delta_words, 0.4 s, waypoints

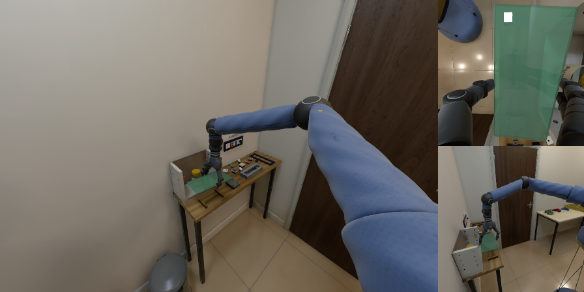R -35 580 731, -6 99 -9, -64 3 77, 121, tips 0 -42 180, 15 101 172, -15 102 171. Base. Camera 730, 0 42 91, 100 0 0

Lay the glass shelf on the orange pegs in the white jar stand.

R left 9 up 73 away 1 tipnear 5 ccw 2 tipleft 4 close 15t500521496i500486506m500487506 B500500500
